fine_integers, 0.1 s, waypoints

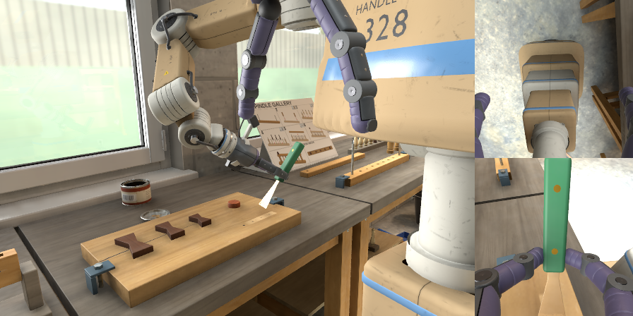R 6 -388 130, -83 12 -54, 14 99 0, 15, tips 0 -16 145, 0 16 146. L 283 -27 316, 0 0 -100, 0 -100 0, 126, tips 0 75 146, 0 -74 147. Base. Camera 480 198 338, -51 -83 -22, -85 53 -4
646,-38769,12968,-1433,-21386,-827,1523,0,-1589,14534,0,1594,14612,28281,-2661,31556,-31395,8,25,12610,0,7455,14602,0,-7402,14657,0,0,0

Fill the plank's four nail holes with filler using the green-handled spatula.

581,-38762,12927,-1637,-21419,-861,96,0,735,13421,0,-1822,12617,28229,-2626,31568,-31405,5,12,12610,0,7456,14602,0,-7402,14657,-39,50,-1
